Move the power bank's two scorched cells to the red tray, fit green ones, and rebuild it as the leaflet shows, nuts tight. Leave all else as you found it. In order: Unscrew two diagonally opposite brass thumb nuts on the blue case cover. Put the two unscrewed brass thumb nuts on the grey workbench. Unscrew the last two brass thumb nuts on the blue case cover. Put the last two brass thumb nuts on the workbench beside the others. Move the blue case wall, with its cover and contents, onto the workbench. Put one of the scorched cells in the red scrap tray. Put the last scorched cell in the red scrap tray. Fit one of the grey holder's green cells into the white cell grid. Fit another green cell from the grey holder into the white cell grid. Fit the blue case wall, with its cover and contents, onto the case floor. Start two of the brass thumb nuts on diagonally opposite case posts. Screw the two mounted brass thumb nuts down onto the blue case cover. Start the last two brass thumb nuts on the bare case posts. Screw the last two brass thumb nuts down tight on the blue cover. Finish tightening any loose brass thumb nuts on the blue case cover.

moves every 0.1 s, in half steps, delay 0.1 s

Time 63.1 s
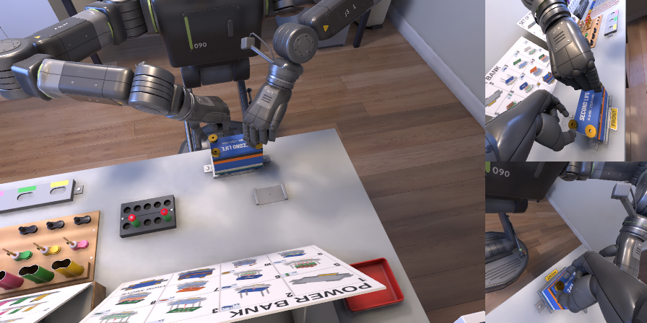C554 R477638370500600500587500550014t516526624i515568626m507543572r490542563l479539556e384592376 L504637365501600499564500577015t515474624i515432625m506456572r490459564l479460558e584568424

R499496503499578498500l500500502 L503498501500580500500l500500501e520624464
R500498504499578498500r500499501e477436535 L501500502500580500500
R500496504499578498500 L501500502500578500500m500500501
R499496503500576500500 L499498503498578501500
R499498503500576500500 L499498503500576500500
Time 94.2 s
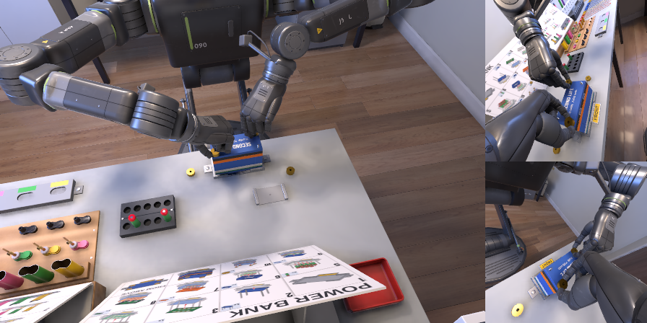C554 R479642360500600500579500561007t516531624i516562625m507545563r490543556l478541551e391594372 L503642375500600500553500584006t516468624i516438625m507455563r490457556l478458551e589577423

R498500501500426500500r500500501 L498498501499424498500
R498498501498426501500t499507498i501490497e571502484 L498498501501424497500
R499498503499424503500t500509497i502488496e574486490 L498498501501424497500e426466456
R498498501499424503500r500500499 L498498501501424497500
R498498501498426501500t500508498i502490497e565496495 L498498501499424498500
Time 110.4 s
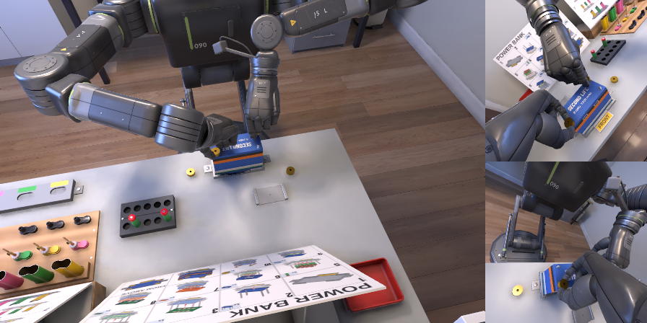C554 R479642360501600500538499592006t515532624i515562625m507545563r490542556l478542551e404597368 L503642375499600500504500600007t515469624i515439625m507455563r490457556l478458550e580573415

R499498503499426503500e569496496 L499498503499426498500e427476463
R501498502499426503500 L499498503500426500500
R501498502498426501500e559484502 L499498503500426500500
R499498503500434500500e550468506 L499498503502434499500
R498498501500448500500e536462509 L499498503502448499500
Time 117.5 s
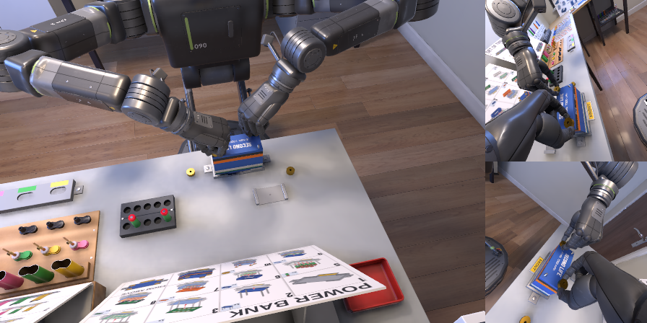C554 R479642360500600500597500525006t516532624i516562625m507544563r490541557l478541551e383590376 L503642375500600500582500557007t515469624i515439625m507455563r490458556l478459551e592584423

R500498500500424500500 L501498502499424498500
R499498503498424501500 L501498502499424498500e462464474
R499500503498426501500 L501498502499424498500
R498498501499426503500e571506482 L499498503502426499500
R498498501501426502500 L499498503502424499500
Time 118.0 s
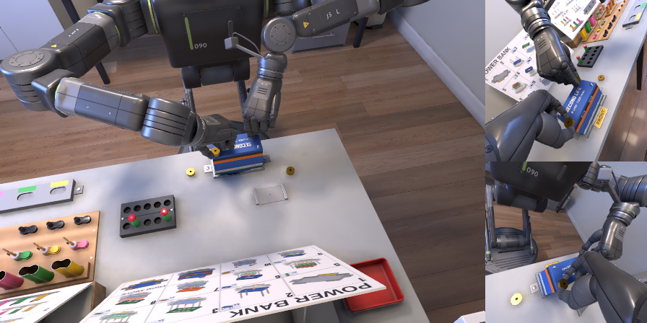C554 R479642360501600500560500580007t515532624i516562625m507545563r490542556l478541551e398596370 L503642375500600500529500596007t516469624i515439625m507454563r490458556l478458551e585575419

R499500503500426500500e571494489 L499498503500424500500
R499500503498426501500 L499498503499426498500e426470461
R499498503498424501500 L499498503499426498500
R499498503499426503500e564498498 L498498501502424499500
R501498502499428503500e558478505 L498498501502426499500
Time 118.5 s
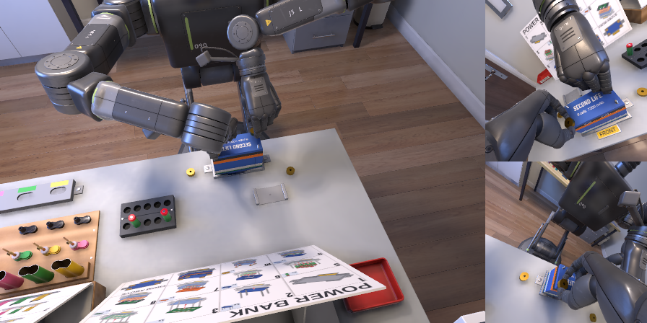C554 R479642360501600500496500600007t515532624i516562625m507545563r490542556l478541551e415595367 L503642375500600499462500593007t516469624i515439625m507454563r490458556l478458551e567567409

R501498502498436501500e549462508 L499498503500436500500
R498498501500450500500e536464509 L499498503499450498500
R498498501500470500500 L499498503500470500500
hold
hold
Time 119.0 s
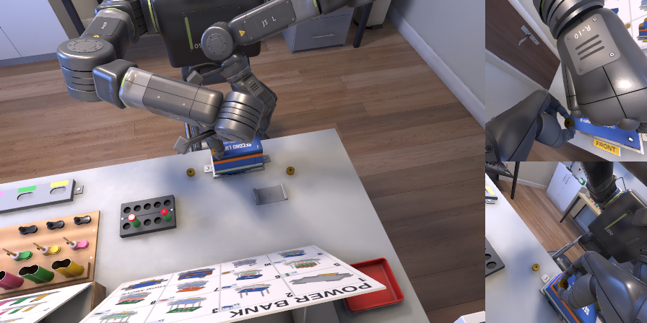C554 R479642359500600500448500586007t515532624i516562625m507545563r490542556l478541551e426589369 L503642375500600500422500563007t516469624i515439625m507454563r490458556l478458551e555566404

Rt502514496i502485495r500501500 L498496501t503485495i503515495r499499500
R499494503t501506498i501493498 L498494501t501493498i501507498
R499488503500506500500t500499500i500501500r500499500 L498488501500506500500t500501500i499500500r500501500
R499482503500516500500r500499500 L499480503500516500500i499499500r501501500
R499480503500540500500t500499500i500502500e481488501 L499478503500540500500t500501500i500499500
R499482503500564500500t500498500i500502500e463492500 L499482503500564500500t500502500i500498500
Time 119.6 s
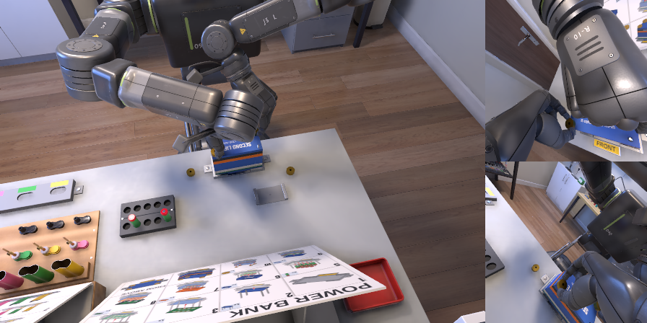C554 R479640359500600500452500588009t515530624i516564625m507545563r490542556l478541551e425588369 L503640375500600500425500566010t516470624i515437626m507454563r490458556l478458550e556565405

R500488500500590500500t500496500i500504500m500500503r500499502l501498502e438494501 L501488502500590500500t500504500i500495500m500502503r500501502l500502503e582512538
R501492502499606498500i499503500m500499506r500499506l500498505e417494503 L501492502500606500500m500501503r499501506l500501503e601528548
R499494503499614498500r500500505l500498505e403490511 L501496502500614500500m500500505l501502506e609544556
R499496503499612498500t500499500m500499504r500500503l500500502 L499498503498612501500m500500504l501501503e599550557
R498496501501600497500r500500502l501500502 L499498503499600503500m500503505r500500502e576536556
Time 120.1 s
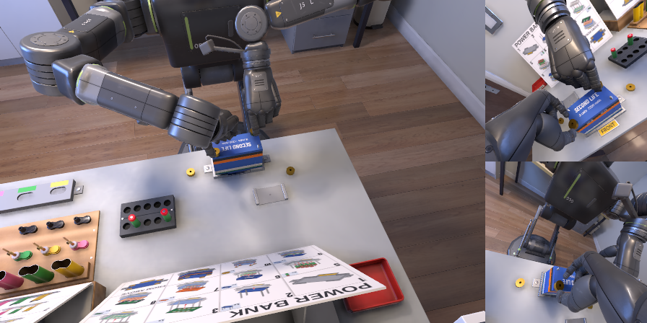C554 R479638360499600499531501595014t515527624i515567625m507544568r490541561l478539556e408586370 L503638375501600501496499600015t516474624i515433626m507456566r490459561l478460554e577570415

R498498501501590497500m499500502r500500502 L501498502499590503500m499502504r500500502l500500502
R499500503499584498500m499500502r500500502 L500498500501584502500m499501503r500500502l500500503
R499498503499582498500m500500502r500500502l500500502e445462535 L500498500501582502500t499500500m500500502r500500502l500500502
R499498503499580498500m500500502r500500502 L501498502501580502500m500499502r500500502l500500502e519534505
R499496503499578498500m500500502 L501498502501578502500
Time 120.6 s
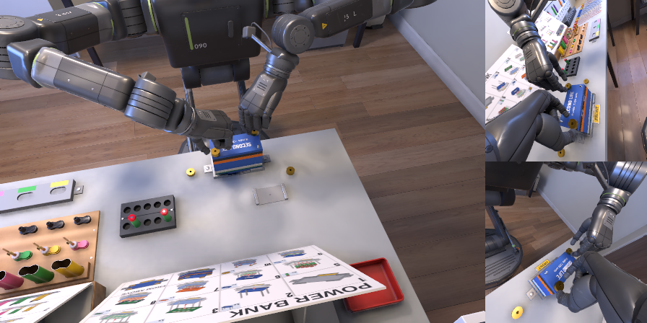C554 R479638359500600500591500541014t515526624i515568625m506544571r490541564l479539558e389579377 L503638375501600500571499570014t515474624i515432626m506458572r490459564l478460558e591580424

R499496503499582498500m500500502 L500498500498582501500
R499500503500586500500m500500502r500499501e521396556 L498502501500588500500m500499501l501500500e487550462
R501498502500576500500 L498498501500578500500
R501496502500558500500 L499496503499560503500
R501496502499544498500 L501498502498544501500
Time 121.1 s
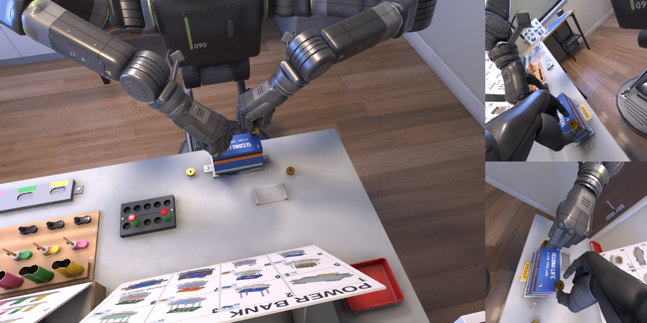C554 R479638359500600500596500471014t515526624i515568625m506543574r490540566l478539559e390557390 L503638375500600500600500505015t515474624i515432626m506457574r490459566l479461559e590590418

R499496503500538500500e567432549 L501500502500538500500
R499498503500538500500e554454537 L499498503500538500500
R499498503500538500500e537474522 L499498503500536500500
R498498501500540500500e533480517 L498498501499538498500
R498498501500548500500e530484511 L498498501499546498500
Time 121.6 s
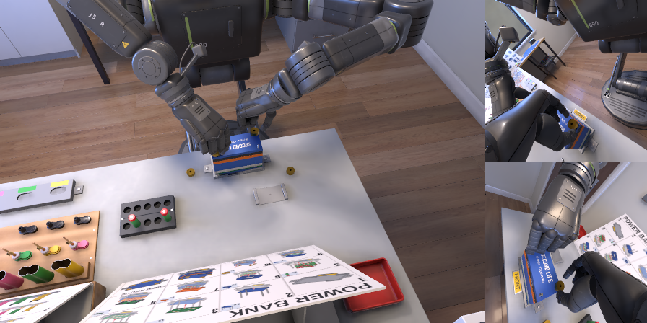C554 R479638360500600500579500438014t515526624i515568625m506543574r490540566l479539559e404542401 L503638375499600500595501469015t515474624i515432626m506457574r490459566l479461559e585595412

R501498502500554500500e518500497 L498500501499554498500
R501498502499558498500e508514482 L498498501500558500500
R500500500499560498500e508520471 L498500501500560500500
R500500500500566500500e518524465 L499502503502564499500
R499504503500564500500e525530460 L499506503499562498500
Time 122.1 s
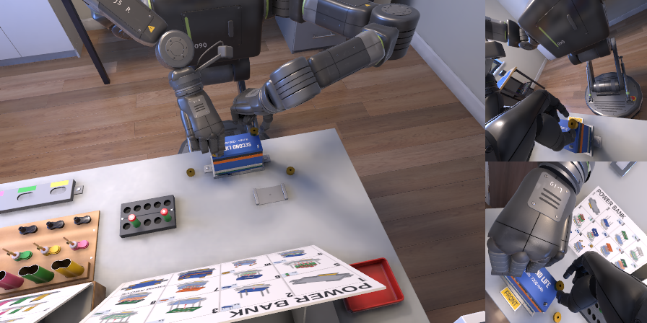C554 R479638359501600500541500409014t515526624i515568625m506543574r490540566l479539559e408542400 L503638375499600500569500428015t515474624i515432626m506457574r490459566l479461559e575597403

R499512503500548500500e521530461 L498510501499546498500
R499514503500530500500e517528467 L499514503499530498500
R499516503501516502500e508526473 L499516503500516500500
R501512502500508500500e505520481 L501512502500508500500
Re502512488
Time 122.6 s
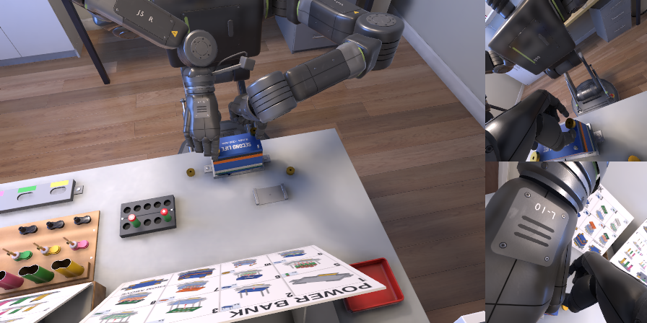C554 R479641360500600500504500400014t515526624i515568625m506543574r490540566l479539559e412549391 L503641375500600500538500408015t515474624i515432626m506457574r490459566l479461559e567598398

hold
L499498503
hold
R499498503t500503500i500496500 L498498501500498500500t500497500i500505500
R499498503498496501500t500504500i500495500e493508494 L499500503500496500500t500496500i500506500
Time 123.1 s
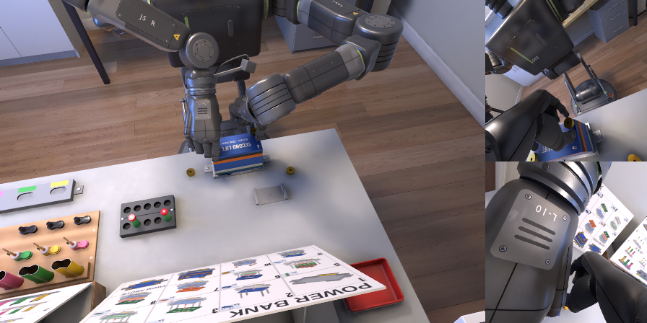C554 R479642359501600500503500400014t515526624i515568625m506543574r490540566l479539559e412550390 L503642375500600500537500407015t515474624i515433626m506457574r490459566l479461559e567599398

R499498503498494501500i500495500e487516488 L499500503500494500500t500496500i500506500
R499500503501492502500t500503500i501495500e483518485 L501498502500492500500t500496500i500507499
R499500503500492500500t500501500i500497499e482516488 L500496500500492500500t500496500i500501499
R499498503500490500500t500507498i501491497m500500499r500501498l500500499 L498498501500490500500t501497499i501506498
R499498503500482500500t501514496i502485495m500500497r500500497l501500497 L499498503500484500500t501491497i502513496m500500498r500500498l500500498
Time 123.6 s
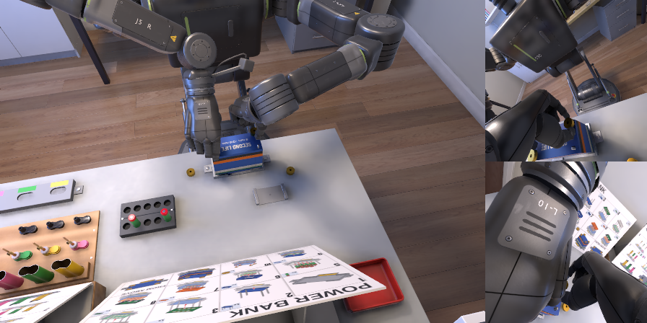C554 R479642360500600499509499400009t515530624i515564626m506543574r490540566l479539559e409553387 L503642375500600501543501410008t515470625i515437626m506456574r490459566l479461559e568599398

R499498503500468500500t501515495i503483494r500500497 L499498503497470499500t502486495i503519494m500500497r500500497e523494514
R499498503500456500500t501516495i503483494m500500497r500500497l501501497 L501498502497454499500t502484495m500500497r500500497l501500497
R499498503500440500500m500500497r500500497 L501496502500440500500m500500497r500500497
R499498503500430500500m500500497r500500497l500500498e435526500 L500496500501430502500m500500497r500500497l501499498e552494537
R499498503500426500500m500500497r500500497l500500498 L500498500500426500500m500500497r500500497l500500498
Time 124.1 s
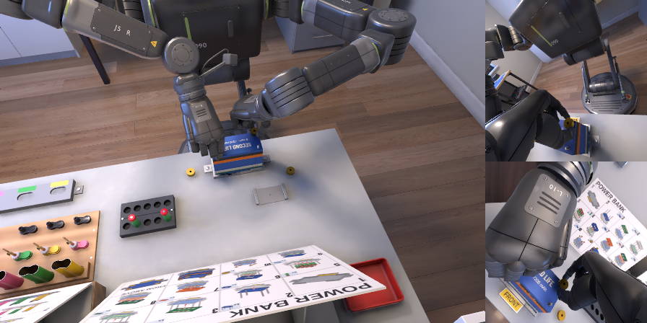C554 R479642360500600500546500411006t516532624i515562625m507544569r490540561l479540555e399557387 L503642375500600500573500432007t515470624i516439625m506456570r490459562l479460556e575599403

R499498503500426500500e439546492 L501498502498426501500m500500497r500500497l500500498
R499498503502428499500m500500497r500501497l500501498 L501496502498428501500
R500498500500432500500e454564482 L501496502500430500500m500500497r500499497l500499498
R501498502499432498500m500500497l500501498e459588473 L501498502501430502500e532474541
R498498501500430500500r500501499l500501499e467596470 L501498502498430501500m500500497l500499498
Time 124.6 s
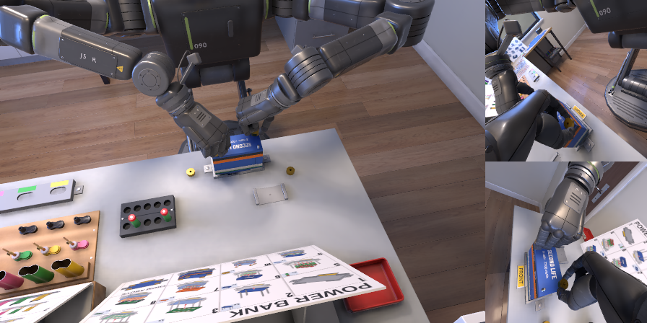C554 R479642360500600500590500456006t516532624i516562625m507544565r490541557l478541552e384568385 L503642375501600500600499490007t515470624i516439625m507456566r490459558l479460553e587595414

R498498501500426500500 L501496502498428501500
R499498503500424500500m500501499r499501499 L501498502500426500500m500499498r500499499l500499499
R499498503500424500500 L501498502500424500500
R499498503498424501500e534544471 L500498504500424500500
R498498501498426501500 L500498504500426500500
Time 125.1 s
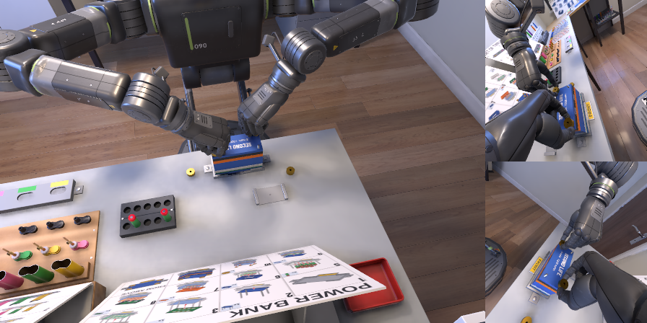C554 R479642360500600500598500521007t516532624i515562625m507545563r490542556l478541551e382589377 L503642375500600500584500554007t515469624i516439626m507455563r490458556l478458551e592585423

R500498500500424500500e552526473 L501498504499426498500e479454496
R500498500500424500500 L501498502499424498500
R499498503500426500500 L499498503499426498500
R499498503498426501500e567510479 L499498503499424498500e452468466
R498498501498426501500 L501498502499424498500
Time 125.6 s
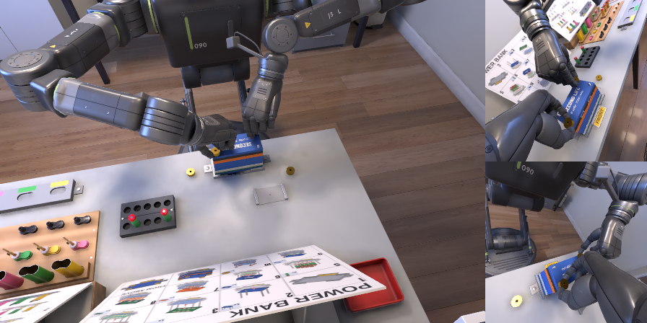C554 R479642360500600500563500578006t516532624i515562625m507545563r490542556l478541551e395596371 L503642375500600500533500595007t515469624i516439626m507455563r490458556l478458551e586575421

R498498501499426503500t499514495i503483494r500501499e572500486 L499498503499424498500e433466458
R498498501501424502500e574488492 L499498503500426500500
R499498503499426503500 L499498503500426500500
R501498502498426501500 L499498503500426500500e426478465
R500498500500426500500e560496500 L499498503502426499500
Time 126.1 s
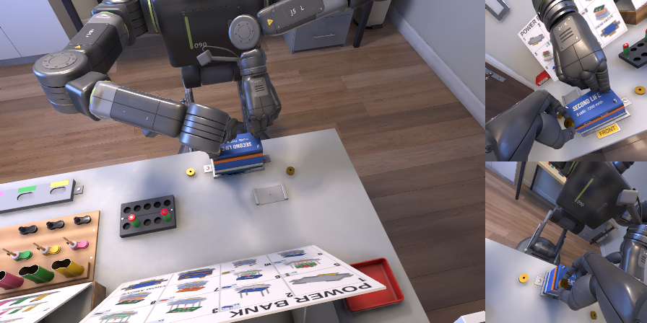C554 R479642360500600500500500600007t515532624i516562625m507545563r490543556l478542551e413595368 L503642375500600500466500594007t515469624i516439626m507455563r490458556l478458551e570567411

R499498503500428500500e555476504 L499498503502426499500
R499498503498440501500e546464507 L499498503499440498500
R499498503498454501500e533466508 L499498503499454498500
R499498503498474501500 L499498503500474500500
R499498503500490500500
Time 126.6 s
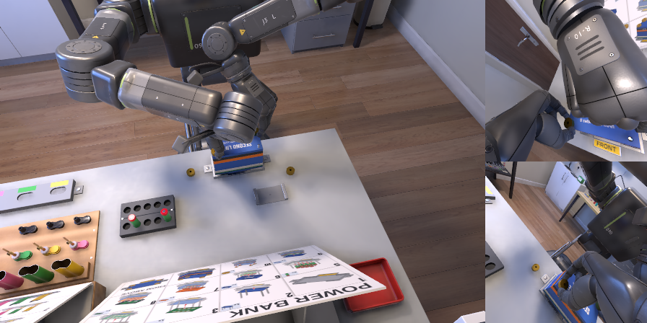C554 R479642360500600500449500586007t515531624i516562625m507545563r490543556l478542551e425589369 L503642375500600500422500563007t515469624i516439626m507455563r490458556l478458551e554564405

hold
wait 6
Rt500509498i501491498 L499496503t501491498i501510497
R498494501t500501500i500499500 L499494503t500499500i500501500
R499488503500506500500t500499500i500501500 L499488503500504500500t500501500i500499500
R499482503500516500500t500499500i500501500 L499482503500514500500t500501500i500499500
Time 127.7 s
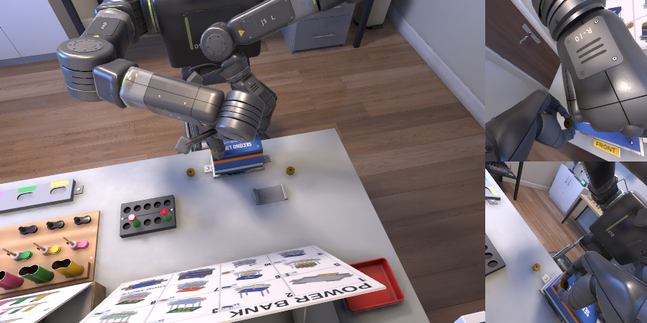C554 R479642360500600500447500585008t515531624i515562625m507545563r490543556l478542551e426589369 L503642375500600500422500562008t515470624i515438626m507455563r490458556l478458551e554564404

R499480503498540501500t500498500i500502500 L499480503500540500500t500502500i500499500
R499484503498566501500e461492500 L499482503500566500500t500503500i500498500
R498488501500590500500t500498500i500503500m500499505r500498503l500499503e438494501 L500488500500590500500t500503500i500495500m500500502r500501502l500501501
R498490501499606498500t500498500m500499504r500498506e418490505 L500492500500606500500i500496499m500499504r500503503l500500503
R499496503501612497500m500498505r500499504l501498506e405490510 L499496503501612502500m500500505r500501506l500501503
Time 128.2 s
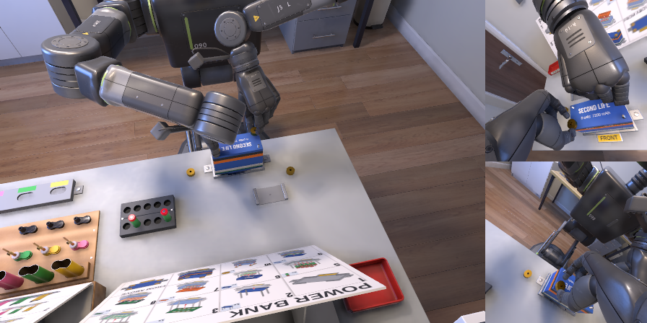C554 R479638360499600499490501600012t515528624i515565625m507544564r490542556l478541552e418587369 L503638375500600500457500590013t515473624i515435626m507455563r490458556l478458551e565564410

R499496503501610497500i499501500m500500506r500501505 L500496504499612503500m500502508r500500504l501502506e601552558
R499498503501602497500l500500503 L501498502498602501500r500500503e580540554
R499496503499590498500i500501500m499501504r500500503l500500502 L501498502498590501500r500500502l500500503
R499500503499586498500r500500502 L498500501501584502500m499500502r500500502l500500502
R498498501499580498500m500500502e444468533 L500498500501580502500r500500502
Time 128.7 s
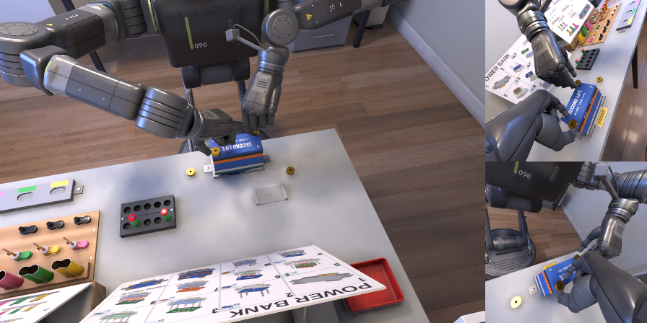C554 R479638360499600500574501567014t515527624i515568625m507543572r490541564l478540558e395583374 L503638375501600500547500588014t515474624i515432625m507457572r490460563l479461558e587574423

R498496501499576498500m500500501r500499501l501500501 L500498500501578502500r500500502e519532505
R499496503499576498500r500499501 L501498502501576502500m500500501r500500502
R500498504499580498500 L500498500500580500500
R501498504500584500500e515402552 L500500500500584500500e490548465
R501498502500578500500 L498498501499580503500
